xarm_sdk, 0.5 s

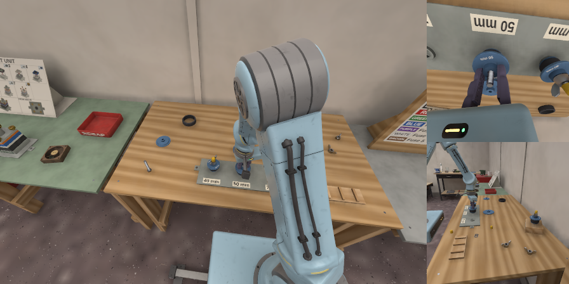R 417 134 60, -1 0 -100, -31 95 1, 23. Base. Camera 17 194 653, 65 8 -76, 12 -99 0
arm.set_servo_cartesian([416.6, 134.1, 59.8, 179.6, -0.2, -162.0])
arm.set_gripper_position(277)
base.move(0.0, 0.0, 0.0)

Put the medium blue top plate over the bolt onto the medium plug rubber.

arm.set_servo_cartesian([416.6, 134.2, 59.8, 179.7, -0.3, -162.0])
arm.set_gripper_position(412)
base.move(0.0, -0.2, 0.0)
